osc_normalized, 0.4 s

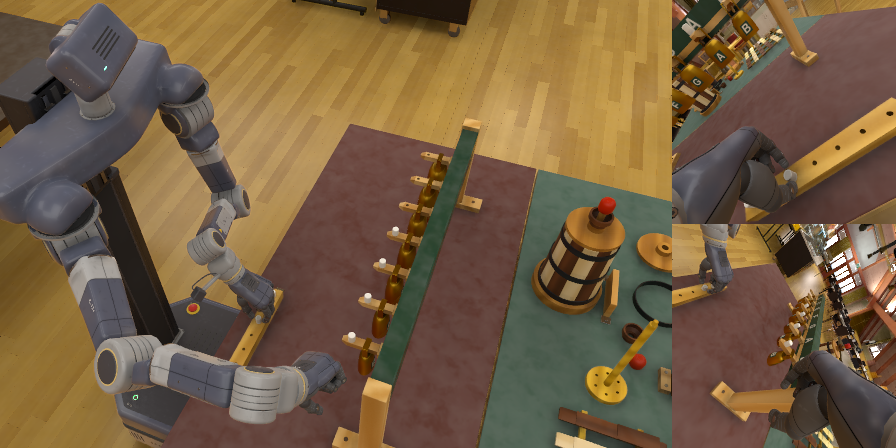R 638 -301 305, 34 1 -94, -3 100 0, 18, tips 15 24 125, 15 70 125, 6 43 74, -10 40 66, -22 39 60. L 364 -58 50, 0 0 -100, -100 0 0, 10, tips 15 -30 124, 15 -65 125, 7 -44 74, -10 -40 66, -22 -40 59. Base. Camera 815 -703 1256, -24 62 -75, 93 36 0

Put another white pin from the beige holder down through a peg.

[0.000, 0.000, 0.000, 0.000, 0.000, 0.000, 0.63, 0.000, 0.000, 0.000, 0.000, 0.000, 0.000, 0.000, 0.000, 0.000, 0.000, 0.000, 0.000, 0.000, 0.000, 0.000, 0.004, 0.000, -0.022, 0.000, 0.000, 0.000, 0.99, 0.001, -0.032, 0.000, 0.007, 0.044, 0.001, 0.000, 0.000, 0.000, 0.000, 0.000, 0.000, 0.000, 0.000, 0.000, 0.000, 0.000, 0.000]
